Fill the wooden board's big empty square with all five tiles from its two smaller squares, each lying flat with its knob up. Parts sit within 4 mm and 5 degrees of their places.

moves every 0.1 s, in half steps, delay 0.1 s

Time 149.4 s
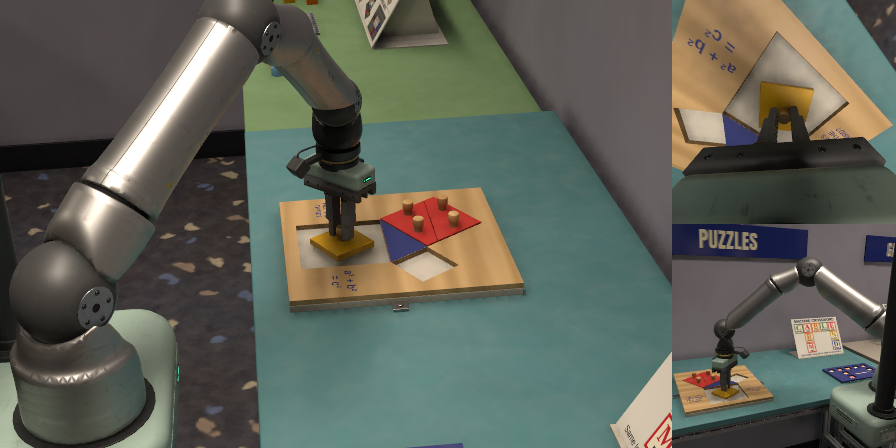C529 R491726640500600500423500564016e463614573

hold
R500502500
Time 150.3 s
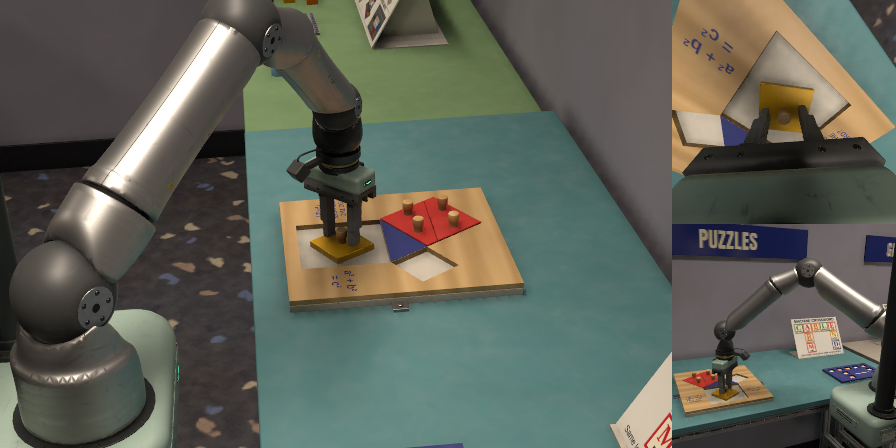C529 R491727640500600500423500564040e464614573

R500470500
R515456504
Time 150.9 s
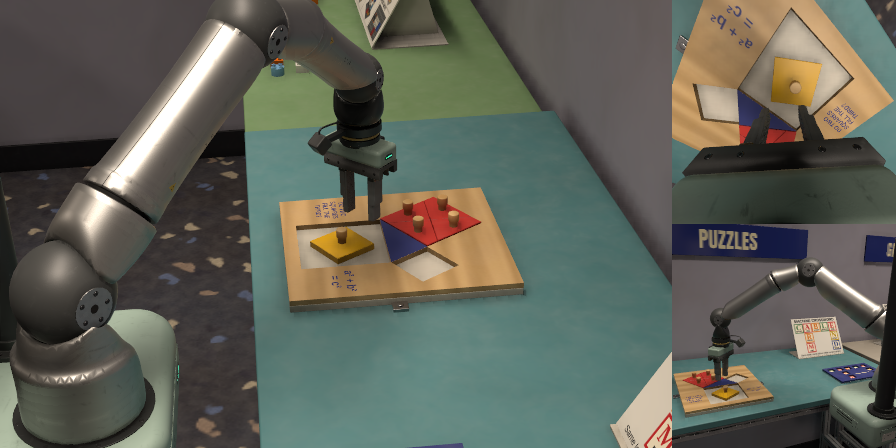C529 R504717643500600500423500564040e468617571

R587510523
R575510519
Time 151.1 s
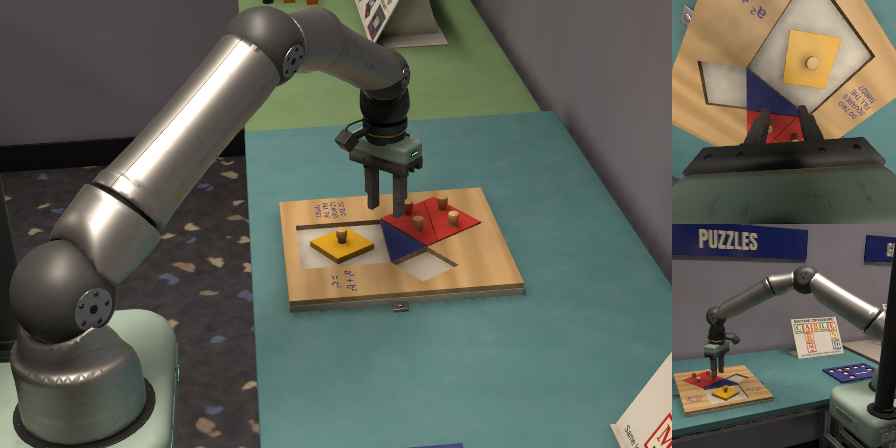C529 R514718646500600500422500563040e472624573

R557508512
R534504509
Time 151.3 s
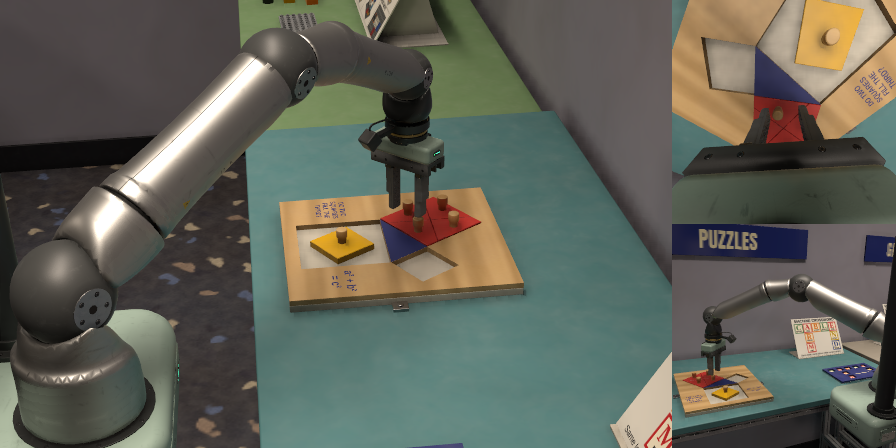C529 R521719647500600500422500563040e475631575

hold
R502500501
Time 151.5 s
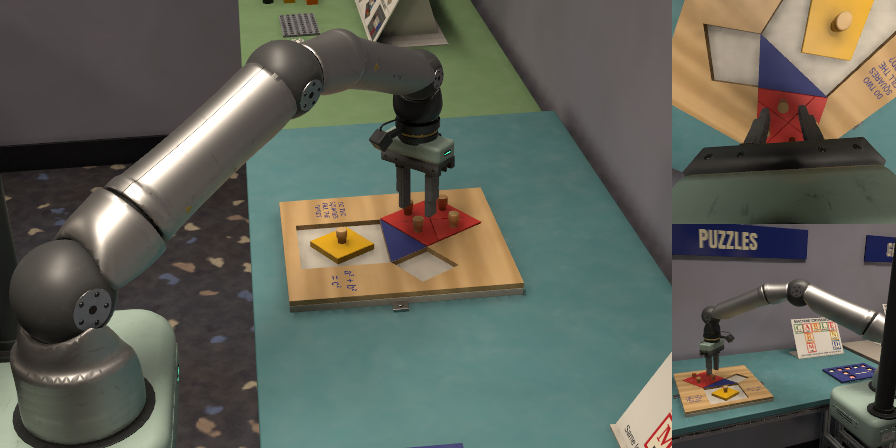C529 R522719648500600500422500563040e475633575

hold
hold
R501516498
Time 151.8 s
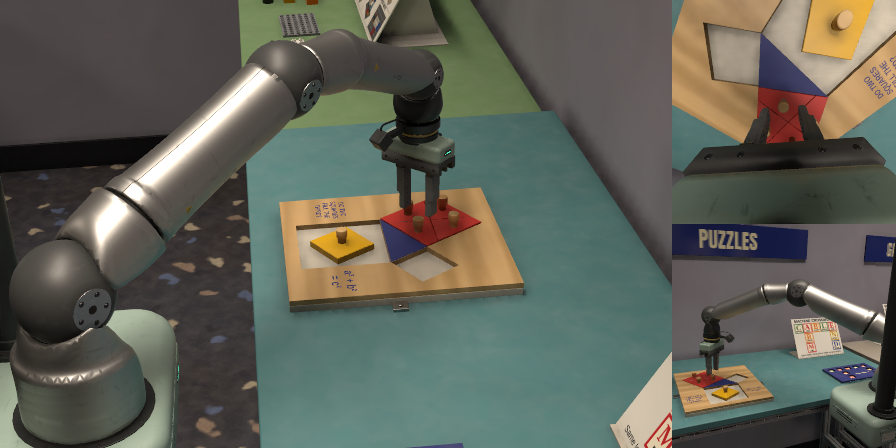C529 R522719648500600500422500563040e475632575

R501532498
R501538498
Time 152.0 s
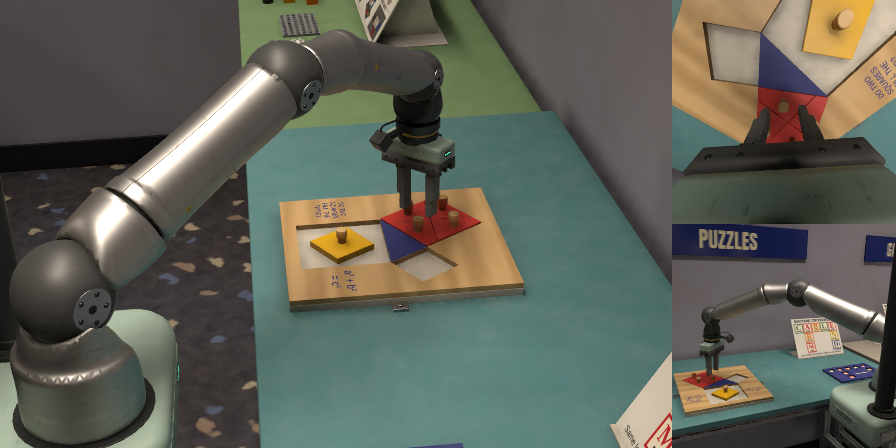C529 R522721648500600500422500563040e476634576

R500530500
R500516500
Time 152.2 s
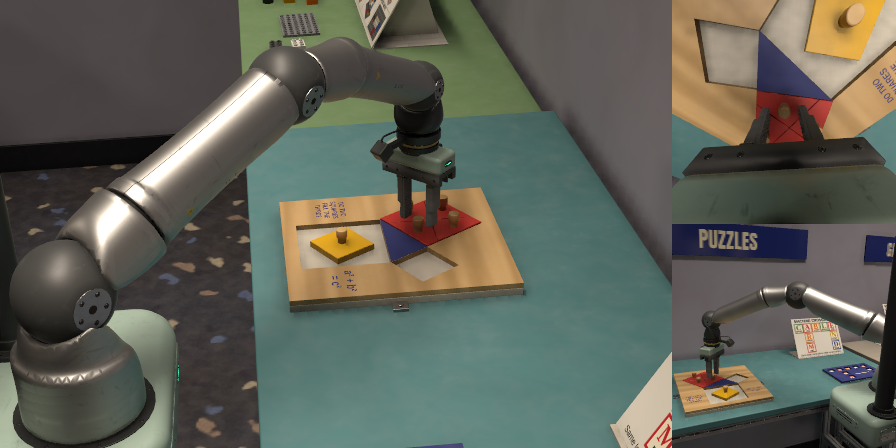C529 R522725647500600500422500563040e476636576

hold
hold
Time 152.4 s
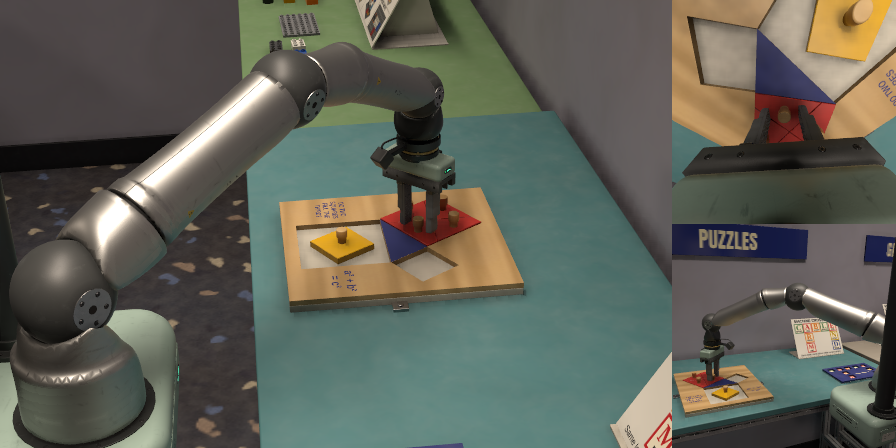C529 R522726647500600500422500563040e476636576

R500500500500498500460
hold
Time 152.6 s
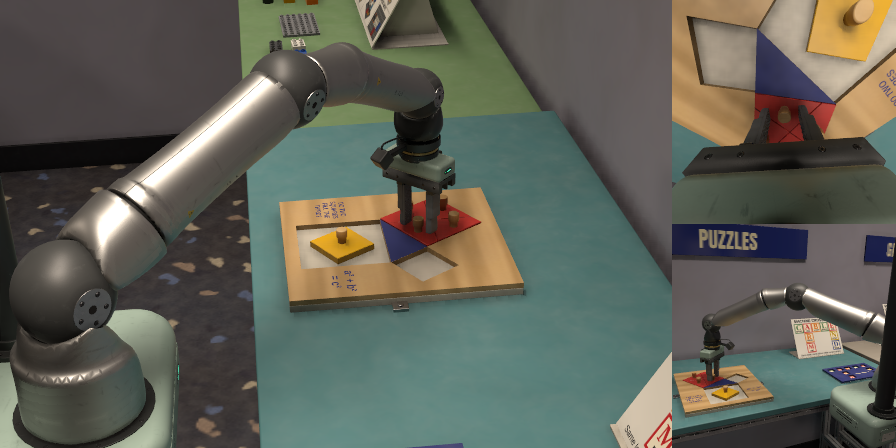C529 R522726647500600500422500563028e476636576

hold
hold
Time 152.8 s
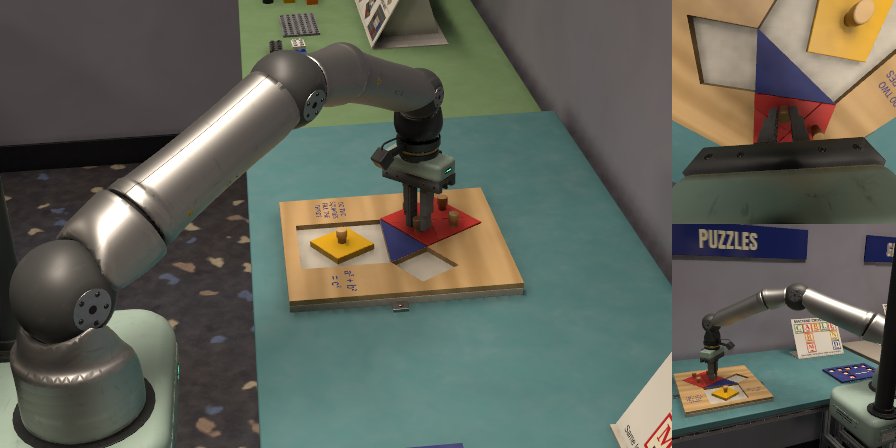C529 R522726648500600500422500562016e476636576

R500498500
R500478500
R497456500
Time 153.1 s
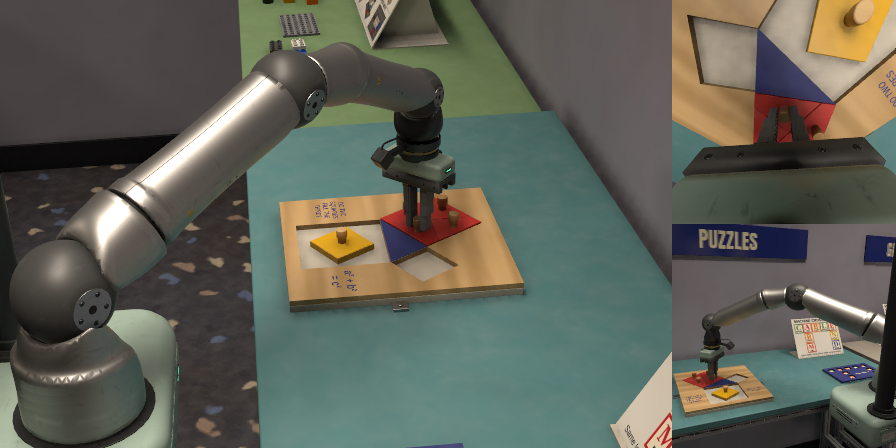C529 R522725648500600500422500562016e476635576

R486438502
R472436503
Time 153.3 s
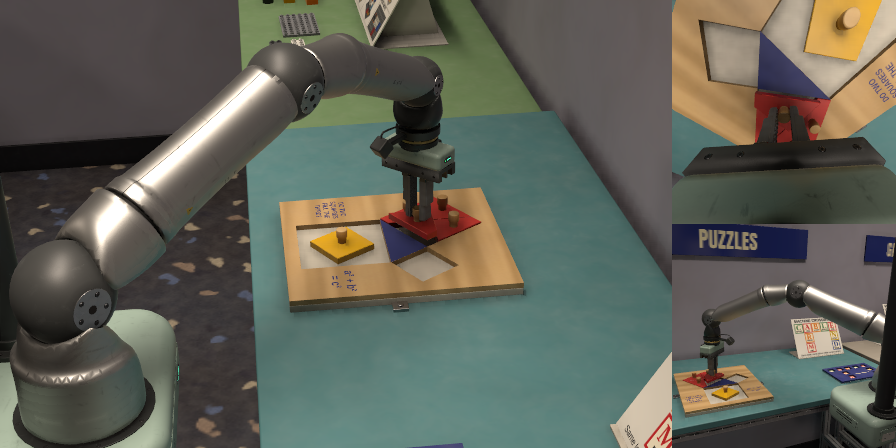C529 R521718648500600500422500563016e475631575

R445452508
R423480510
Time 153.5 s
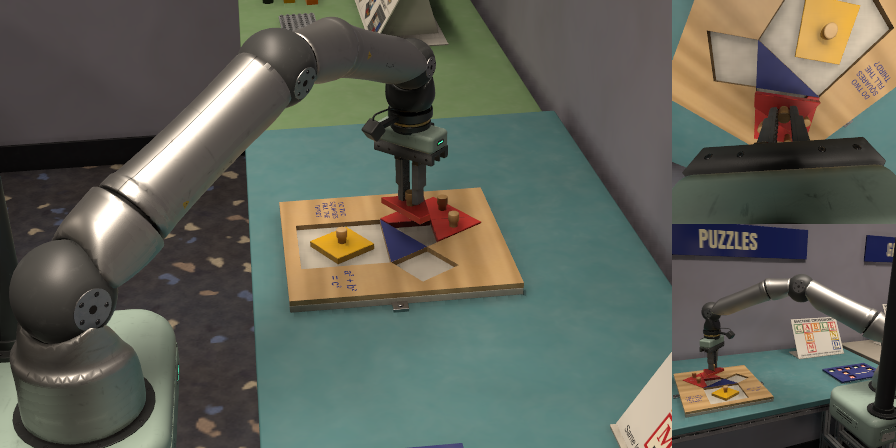C529 R516712648500600500422500563016e472625574

R420512510
R433536508
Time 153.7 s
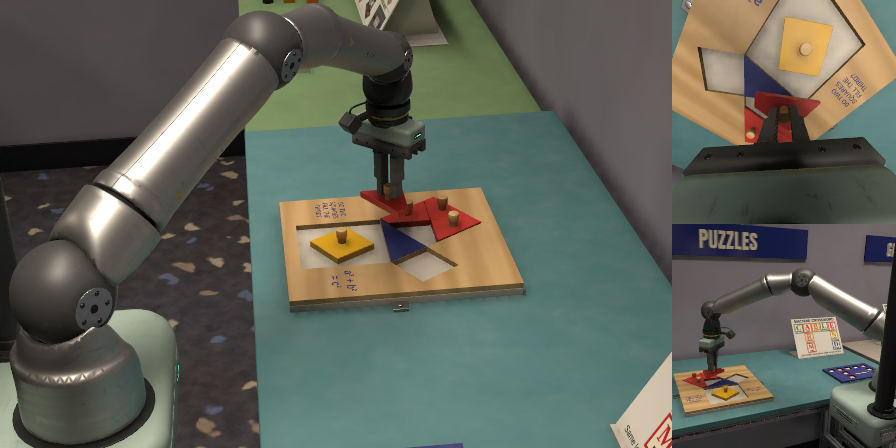C529 R506713650501600500422500562016e468621575

R461546504
R486542502
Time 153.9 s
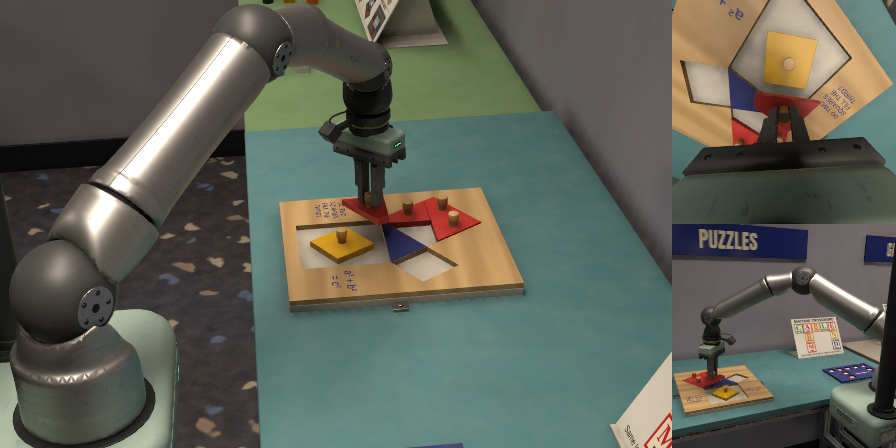C529 R501718650500600500422500562016e466621576

R498526499
hold
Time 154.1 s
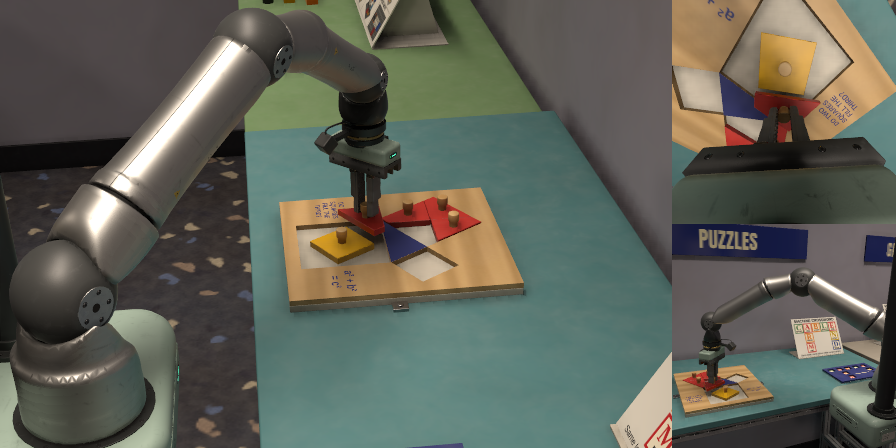C529 R501722650500600500422500562016e467623577

hold
hold
R500506500
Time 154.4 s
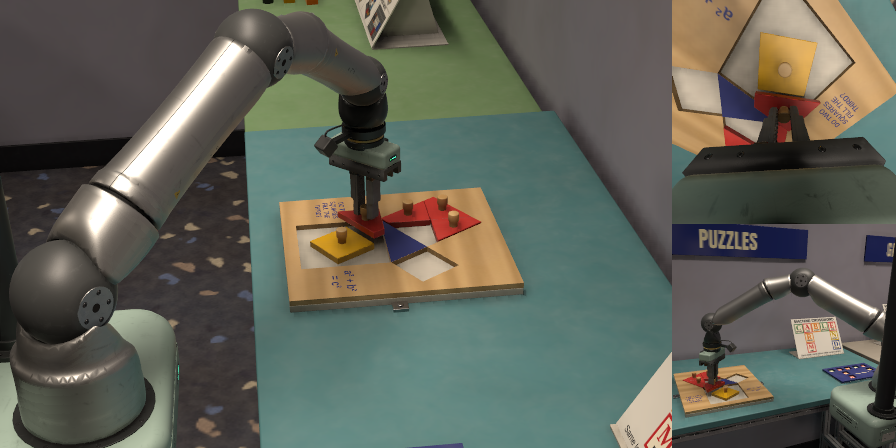C529 R501722650500600500422500562016e467622577

R500512500
R500514500
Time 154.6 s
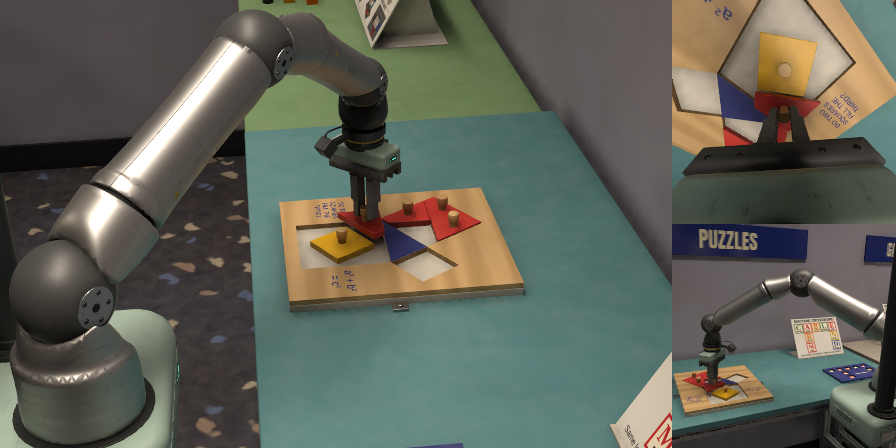C529 R501723650500600500422500562016e467623577

R500512500
R502510501
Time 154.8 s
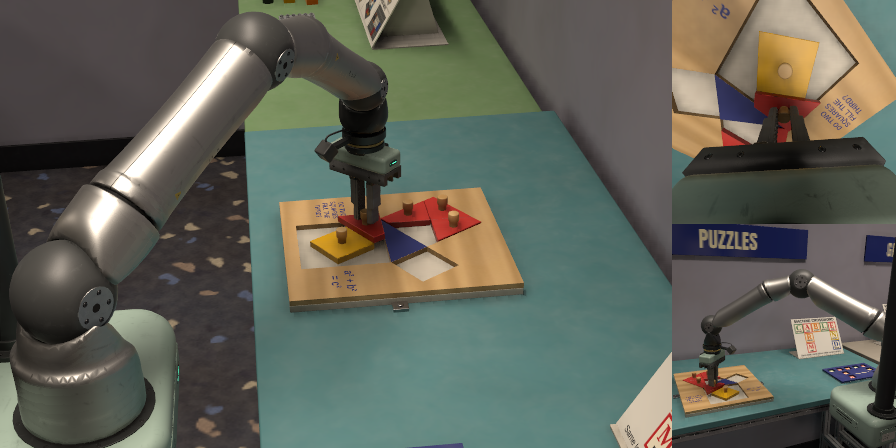C529 R501724650500600500422500562016e467624577

R502510501
R502510501
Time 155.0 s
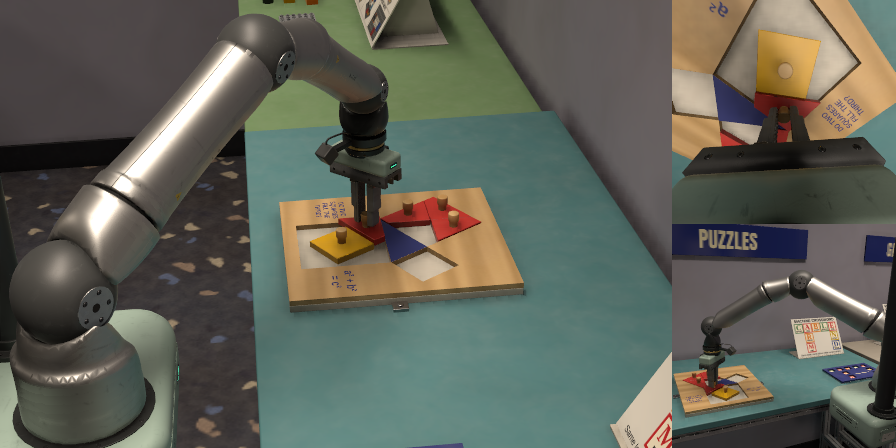C529 R501725650500600500422500563016e467625578

R500510500
hold
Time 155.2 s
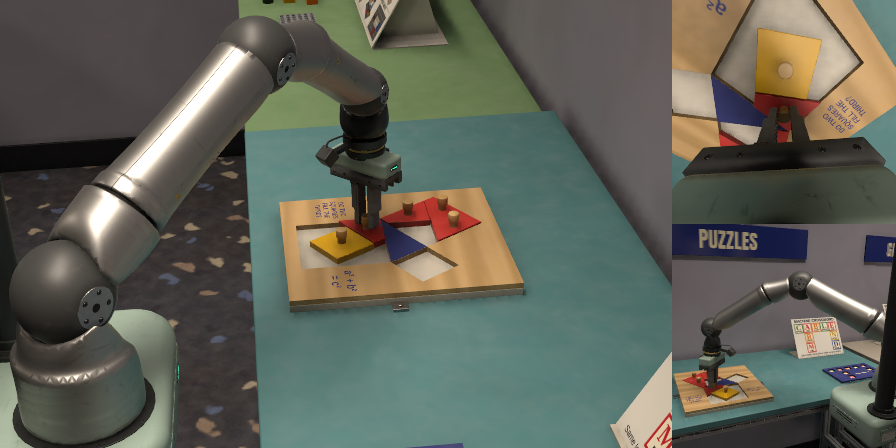C529 R501726650500600500422500562016e467625578

R500502500
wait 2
R500502500500500500524
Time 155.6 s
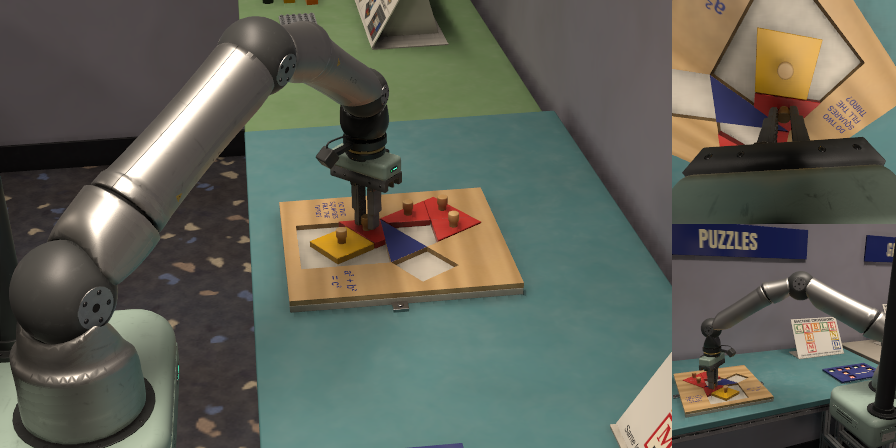C529 R501726650500600500422500562016e467625578

hold
hold
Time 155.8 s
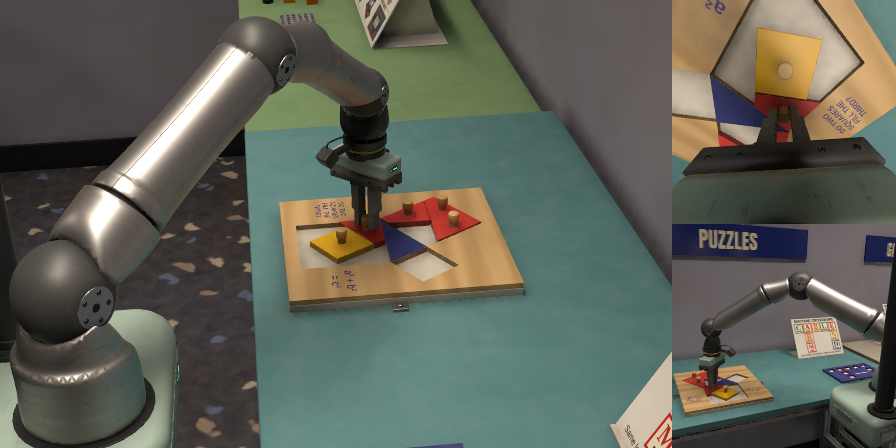C529 R501727650500600500422500562040e467625578

hold
R500488500
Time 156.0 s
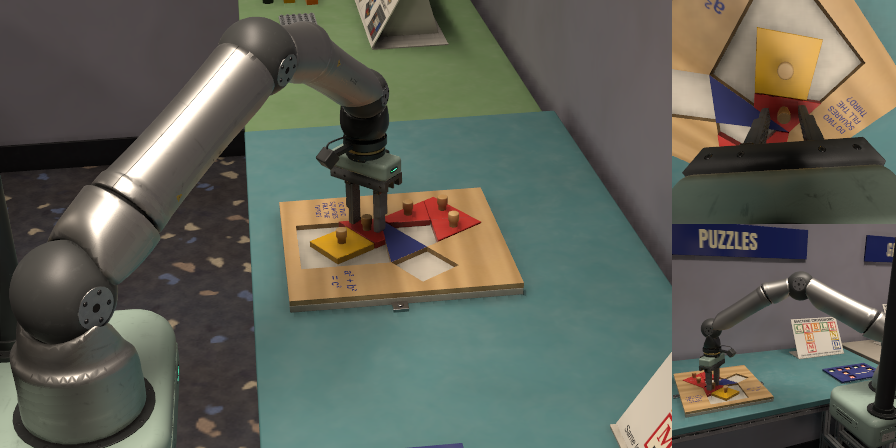C529 R501727650500600500422500562040e467625578

R500468500
R519454502
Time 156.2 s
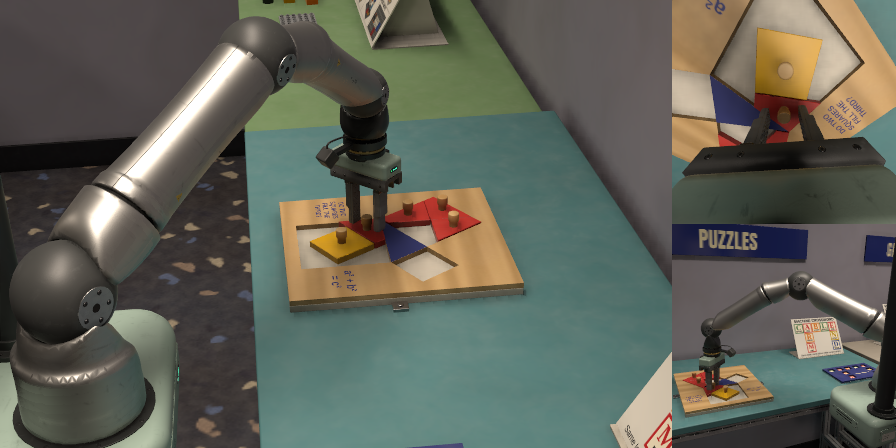C529 R501725650500600500422500562040e467624577

R552452503
R578468501502502497500
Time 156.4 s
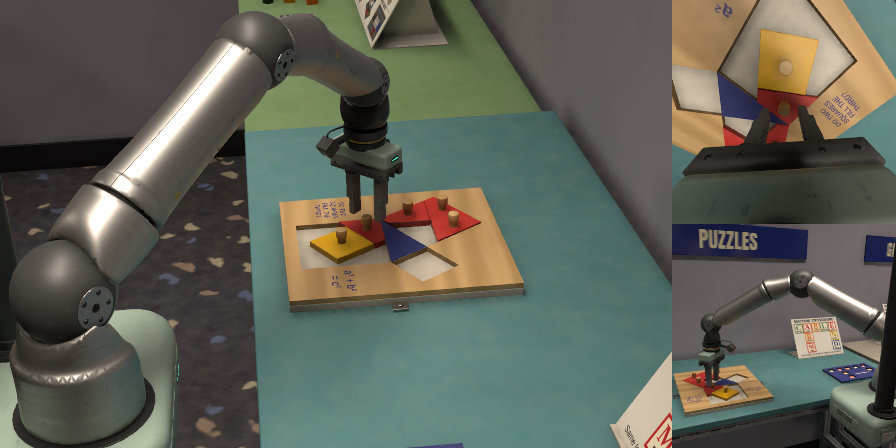C529 R507718651500600500422500563040e468624576

R591492501505500497500
R598506502505500497500
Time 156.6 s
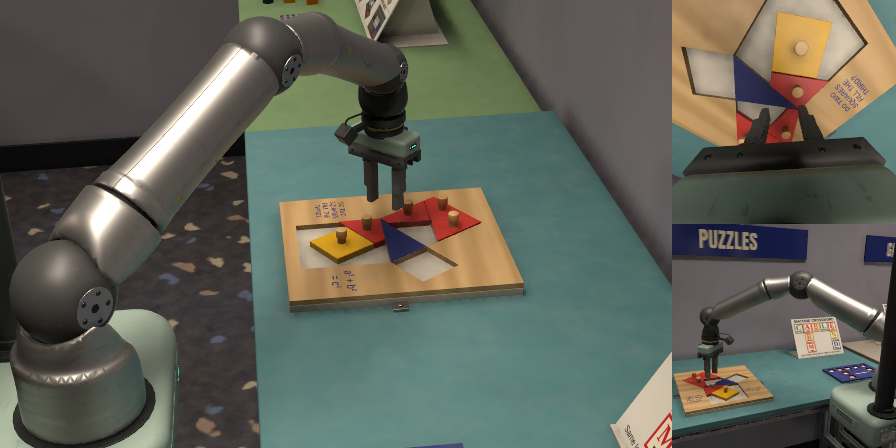C529 R514716651501600502422500563040e472629576

R600510503507500495500
R584510503505500494500
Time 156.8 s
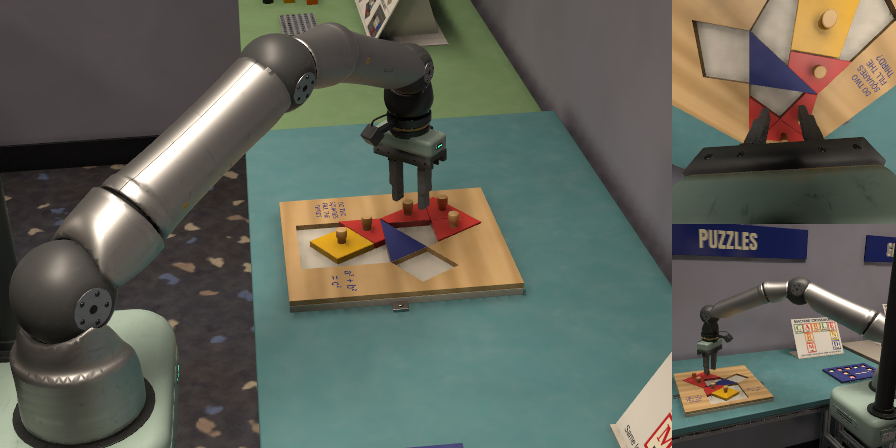C529 R525717651502600504422500563040e476636576

R563508501504500495500
R540504501
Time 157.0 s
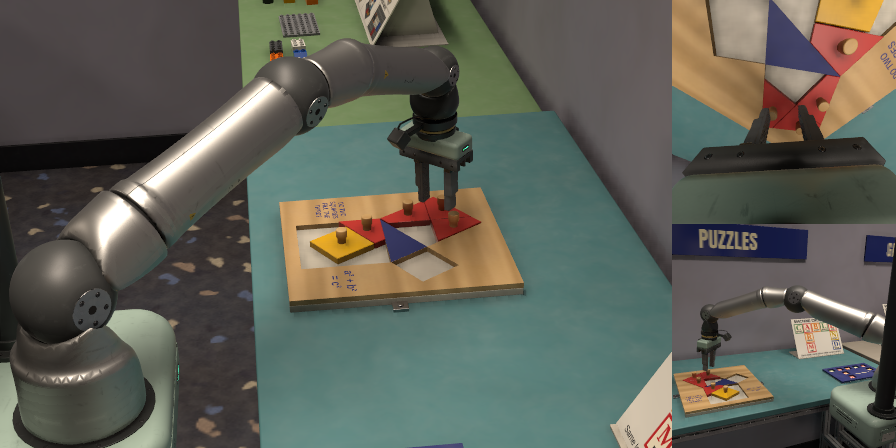C529 R534718651504600505422500563040e479643577

hold
R502502501
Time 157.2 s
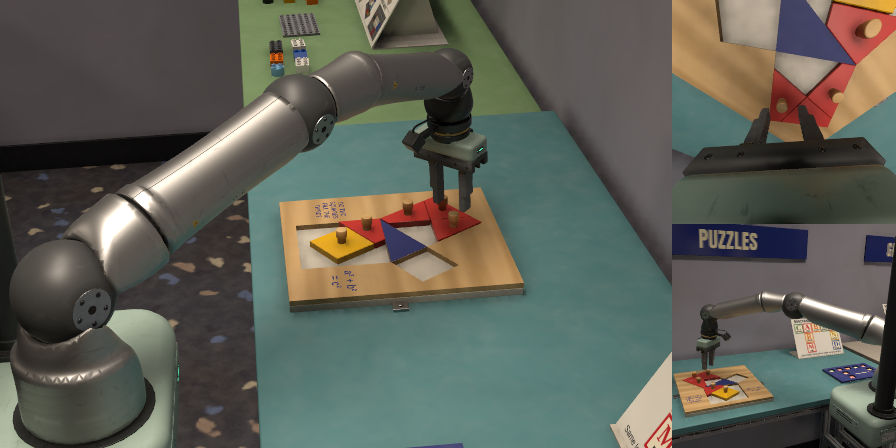C529 R537719651505600506422500563040e479646577

hold
hold
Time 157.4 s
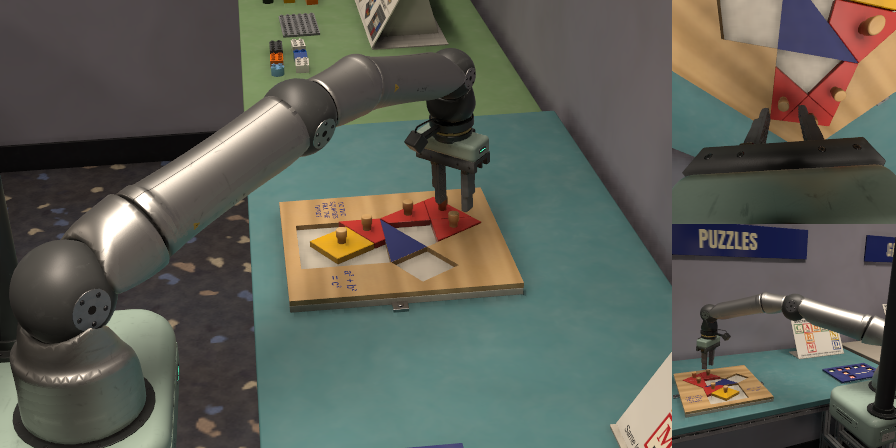C529 R537719651505600506422500563040e479646577

R500516500
R500532500
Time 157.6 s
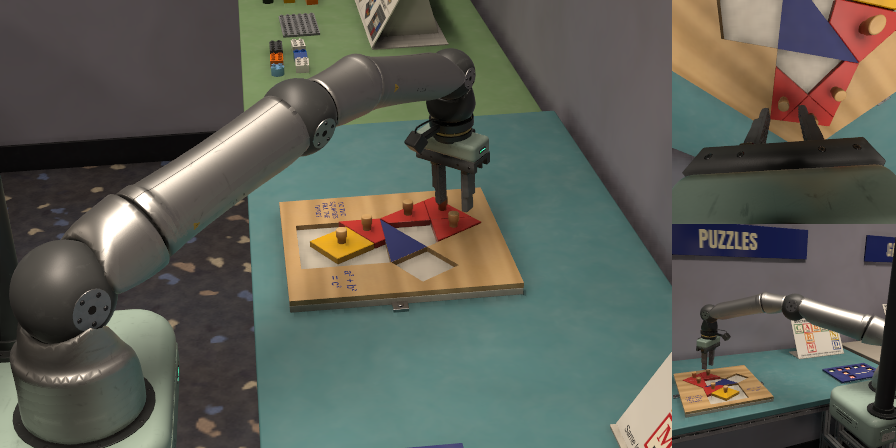C529 R537719651505600506422500563040e479646577

R501536498
R500530500
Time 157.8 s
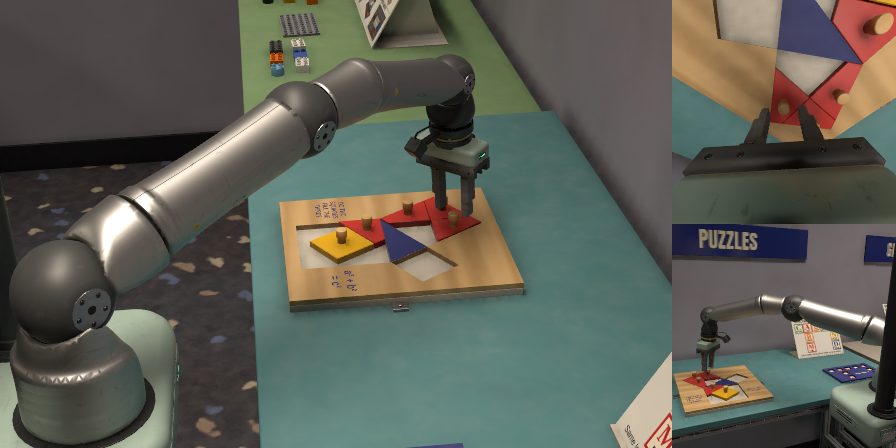C529 R537723651505600506422500563040e480648578

R500518500
R500506500
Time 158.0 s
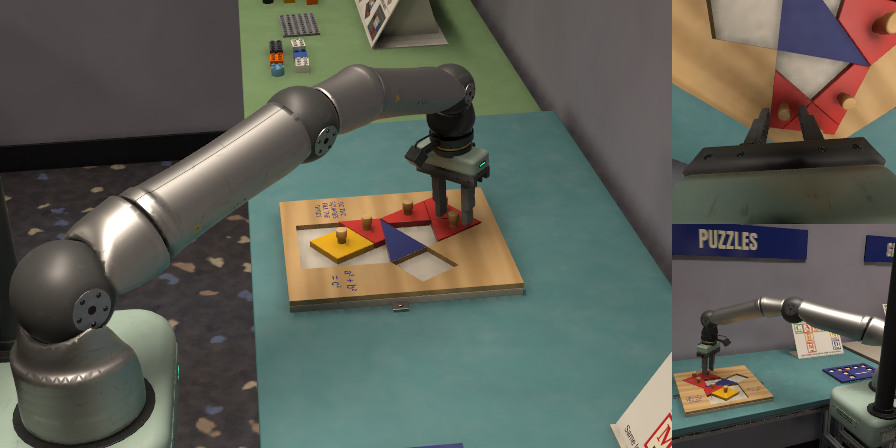C529 R537726651505600506422500563040e480650578

hold
R500500500500500500460
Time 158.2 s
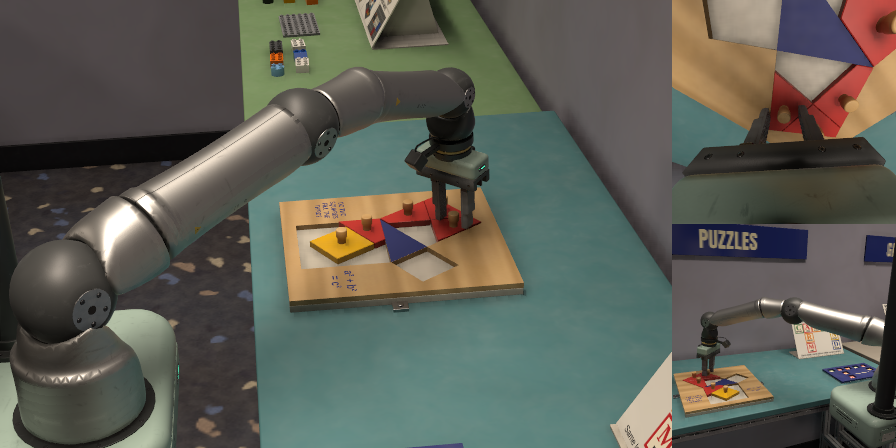C529 R537727651505600506422500563040e480649578

hold
hold
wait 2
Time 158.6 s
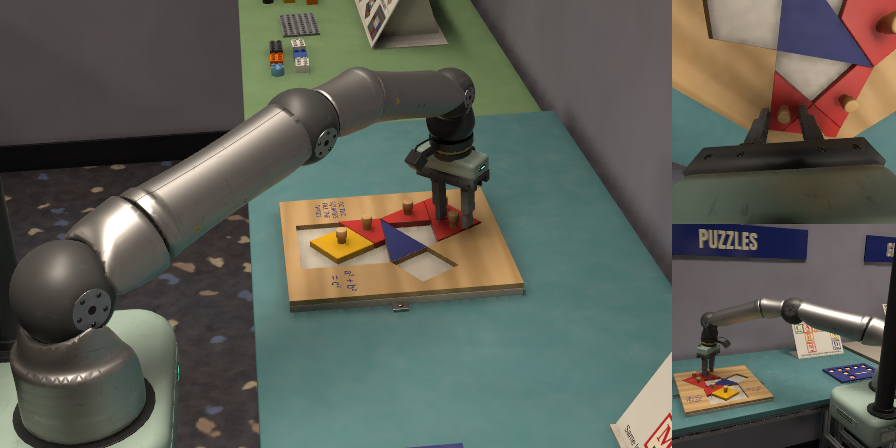C529 R537727651505600506422500563040e480650578

hold
hold
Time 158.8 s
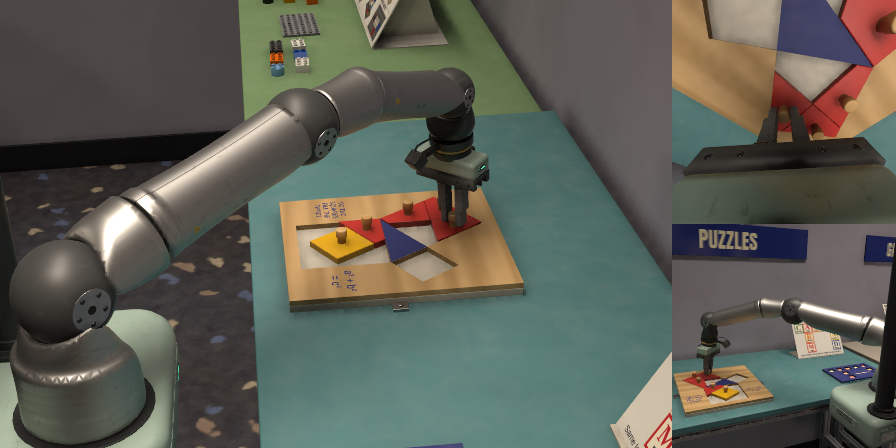C529 R537727651505600506422500563016e480650578

hold
R500496500
R500478500
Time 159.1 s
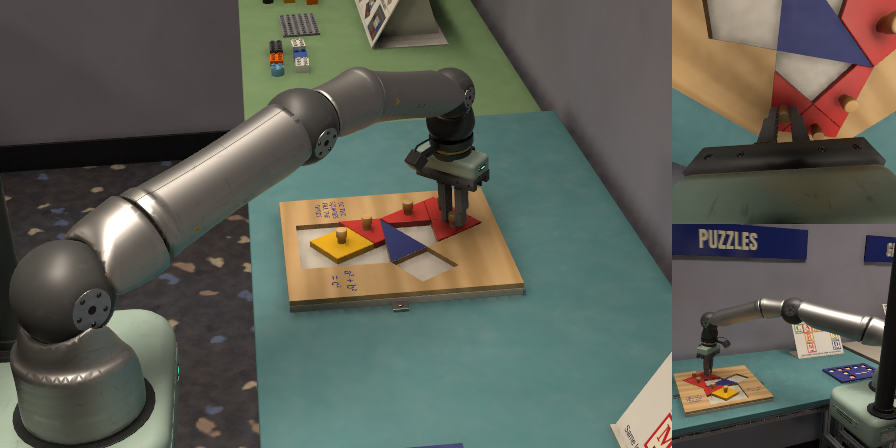C529 R537726651505600506422500563016e480649578

R497456500
R484440500
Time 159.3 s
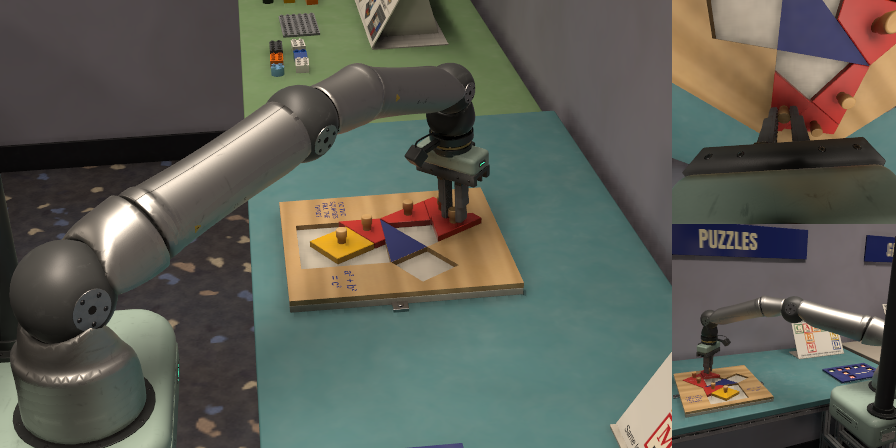C529 R537722651505600506422500563016e479647577

R467436499
R437450499
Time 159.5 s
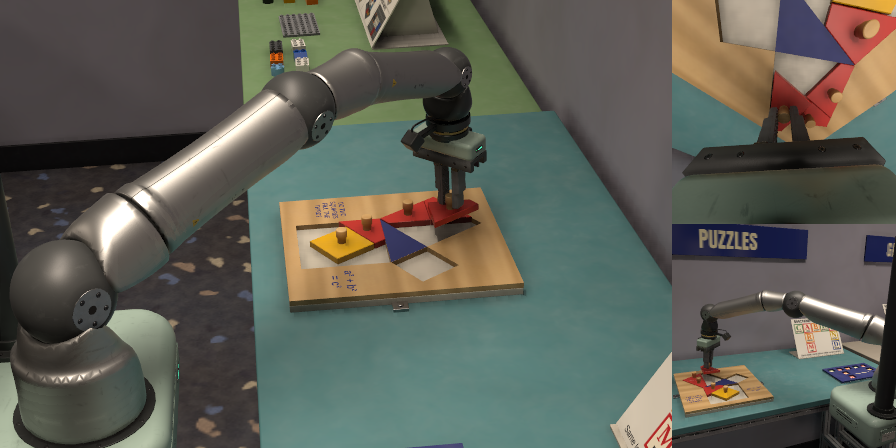C529 R534714651505600506422500563016e478639576

R414474498
R406490499
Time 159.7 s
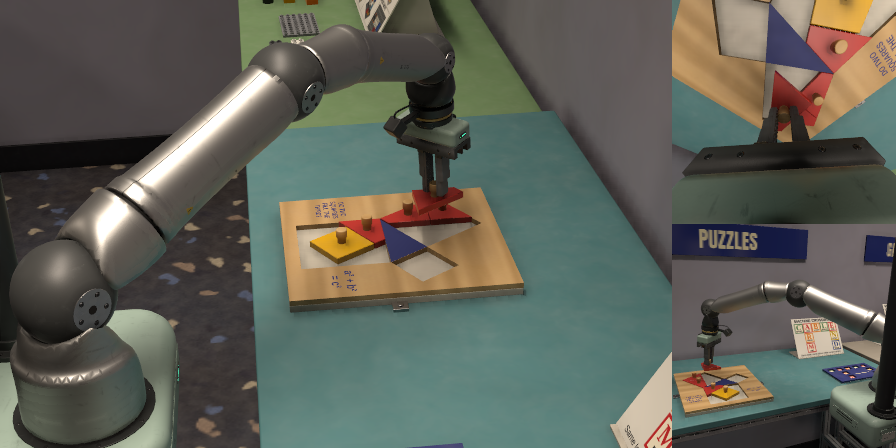C529 R524711651506600506422500563016e473628574

R403496499
R403500499
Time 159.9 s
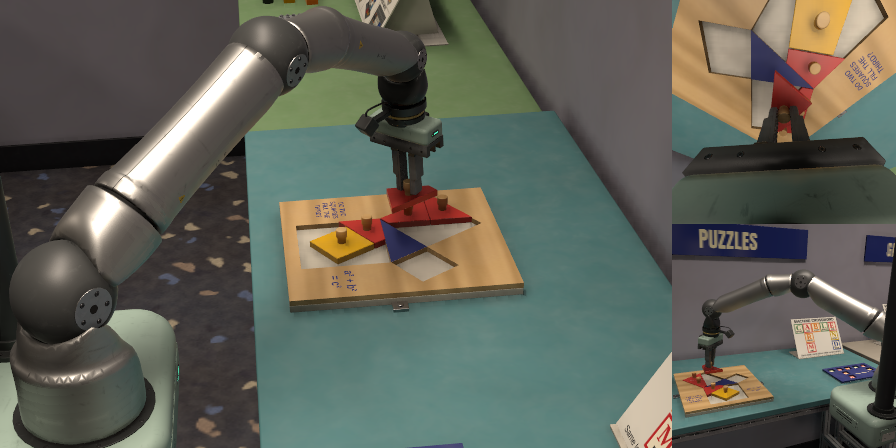C529 R511711651505600506422500563016e469620574

R403500499
R404500498
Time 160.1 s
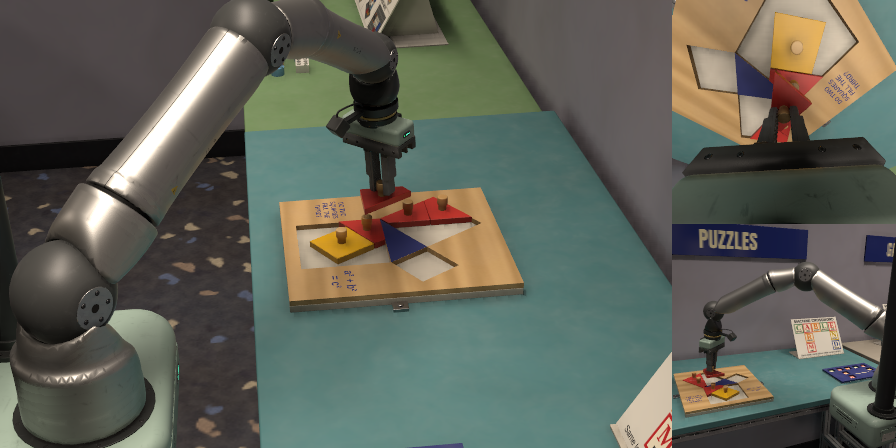C529 R500711651505600506422500563016e464615573

R404502498e464462494
R412520499
